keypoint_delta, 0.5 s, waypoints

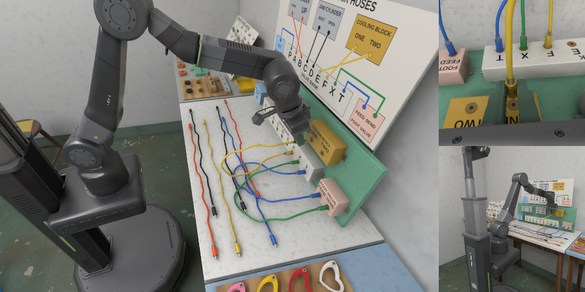R 240 446 512, 43 90 9, -21 0 98, 12. Base. Camera 1439, 0 68 74, 100 0 0

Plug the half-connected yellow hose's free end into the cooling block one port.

R509500502498500511503500488 B500500500
